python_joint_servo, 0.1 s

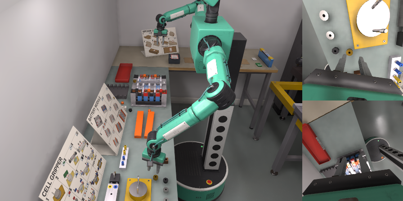R joints 46 104 -56 127 -87 77 128, 354 -504 350, 0 0 -100, -98 21 0, 37. L joints 53 86 -97 88 89 -46 -107, 377 654 78, 0 0 -100, 94 -34 0, 38. Torso joints 865. Base. Camera 373 1484 1056, 2 -84 -55, -100 -3 1
right.servo_j([0.806, 1.822, -0.976, 2.218, -1.524, 1.347, 2.229])
right.gripper.move(0.037)
left.servo_j([0.930, 1.498, -1.696, 1.533, 1.552, -0.803, -1.874])
left.gripper.move(0.038)
torso.move(0.865)
base.move(0.000, 0.000, 0.000)

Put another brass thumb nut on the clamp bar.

left.servo_j([0.930, 1.499, -1.696, 1.535, 1.552, -0.803, -1.891])
